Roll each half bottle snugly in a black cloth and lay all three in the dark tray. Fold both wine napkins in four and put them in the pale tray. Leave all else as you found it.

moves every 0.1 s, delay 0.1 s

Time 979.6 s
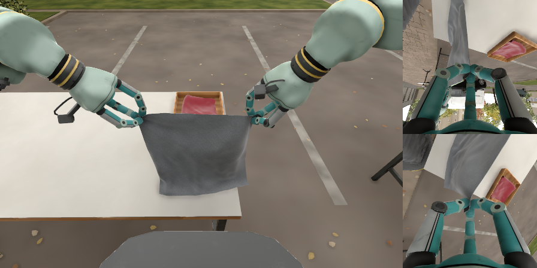C545 R534573342466591524500474597000t500490645i506505644m494504644e611503289 L463573342554582522427532561000t500508645i507497645m492497645e380560297 E500545

R500503516 L501504516
R500504516 L500504516
R501504516 L500504516
R501504516 L500504516
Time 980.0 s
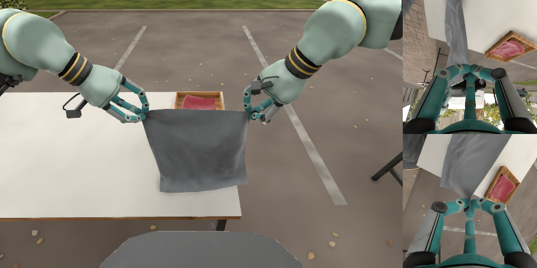C545 R534575349466591524500474597000t500490645i506505644m494504644e609505292 L463575349554581522427532561000t500508645i507497645m492497645e382561299 E500545

R500504516 L500504516
R500504516 L500504515
R500504514 L501503514
R500503511 L501503512
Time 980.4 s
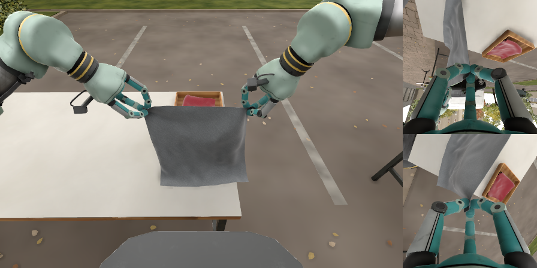C545 R534577355466591524500474597000t500490645i506505644m494504644e607507296 L463577355554582522427532561000t500508645i507497645m492497645e384562301 E500545

R500502508 L500501508
R500500506 L500501505
hold
L501499501
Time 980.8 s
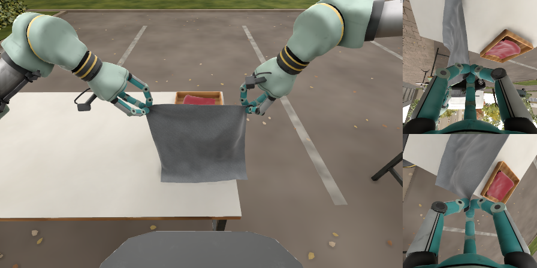C545 R534578358466591524500474597000t500490645i506505644m494504644e606508297 L463578358554582522427532561000t500508645i507497645m492497645e385562302 E500545

R501499499
hold
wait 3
R499498499 L499497499
R498498501 L498494500
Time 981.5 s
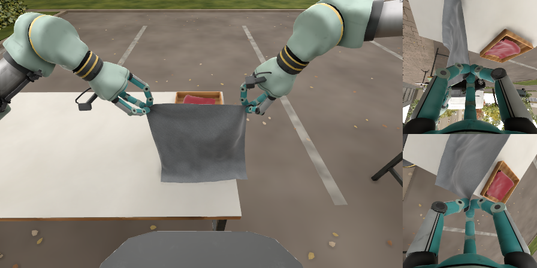C545 R534578358466591524500474597000t500490645i506505644m494504644e606508297 L463578358554582522427531561000t500508645i507497645m492497645e385562302 E500545

R497497502 L496492502500500501500
R496497504 L496490503
R496497506501499499500 L496491506
R496498508 L496493508501500501500
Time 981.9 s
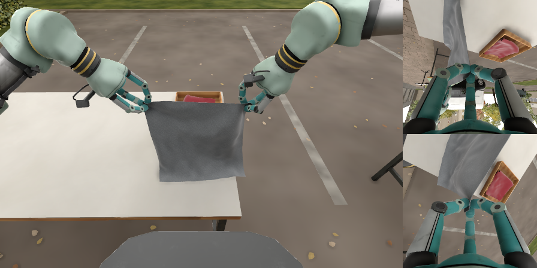C545 R533578359466591524500474597000t500490645i506505644m494504644e604508299 L462576359553582522427531561000t500508645i507497645m492497645e386559303 E500545

R497498510502499500500 L496496511
R497499510501499500500 L497497512502501501500
R498500510501499500500 L498499512
R498501509501499500500e491502508 L499499511
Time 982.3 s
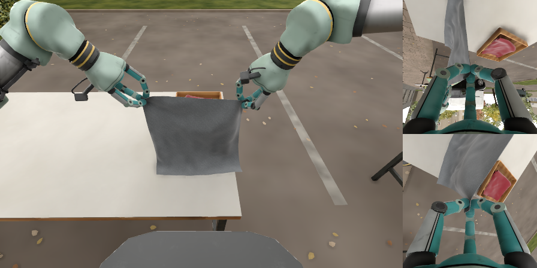C545 R532577363466591525498473596000t500490645i506505644m494504644e602509301 L460575363552582523427529562000t500508645i507497645m492497645e387558304 E500545

R499501507 L499499509
R500500505 L500498506501500500500
L500498503
hold
